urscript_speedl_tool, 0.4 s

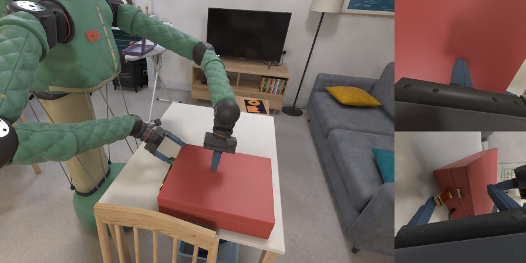R -70 592 700, 84 50 -21, 49 -87 -11, 110. L 82 561 594, -14 96 -23, -99 -12 9, 0. Base. Camera 668, 2 57 82, 100 -3 0

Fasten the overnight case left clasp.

speedl(in_tool([-0.001, 0.046, -0.020, 0.00, 0.00, 0.00]), a=5) # right
rq_move(1) # right
speedl(in_tool([0.000, 0.000, 0.000, 0.00, 0.00, 0.00]), a=5) # left
rq_move(255) # left
set_base([0.000, 0.000, 0.000])
